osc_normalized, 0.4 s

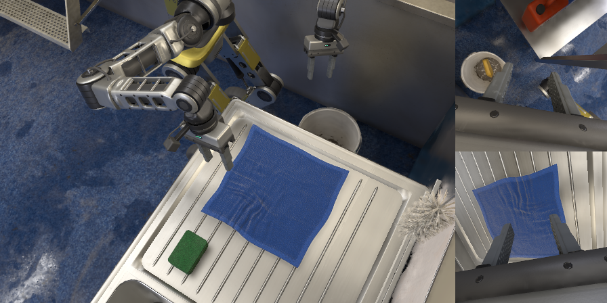R 325 -516 1098, 27 -16 -95, -96 8 -28, 53. L 400 -40 886, 13 -41 -90, -77 -61 17, 52. Camera 621 -852 2026, -28 35 -89, 88 47 -8

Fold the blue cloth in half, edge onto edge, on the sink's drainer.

[-0.047, -0.150, -0.299, 0.073, 0.141, 0.022, 0.04, -0.155, -0.434, 0.398, -0.115, -0.114, -0.199, 0.06]
